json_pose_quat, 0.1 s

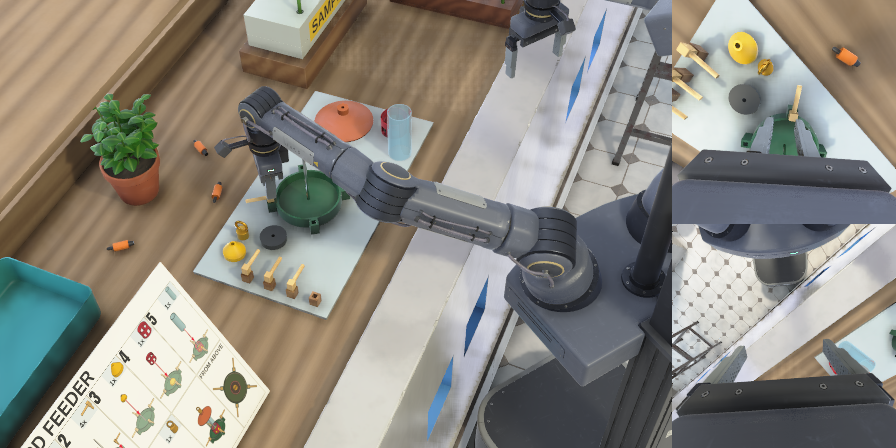R 378 7 1268, 0 0 -100, 0 100 0, 110. L 522 573 1087, 1 4 -100, 97 -25 0, 30. Base. Camera -742 1033 2536, 58 -28 -77, -50 -87 -6
{"right": {"position": [0.378, 0.007, 1.268], "rotation": [0.001, 0.000, -1.000, 0.001], "gripper": 0.110}, "left": {"position": [0.522, 0.573, 1.087], "rotation": [0.014, -0.792, -0.610, -0.017], "gripper": 0.030}, "base": [0.000, 0.000, 0.000]}

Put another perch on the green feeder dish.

{"right": {"position": [0.377, 0.007, 1.268], "rotation": [0.001, 0.000, -1.000, 0.000]}, "left": {"position": [0.484, 0.584, 1.103], "rotation": [0.031, -0.738, -0.673, -0.030]}}
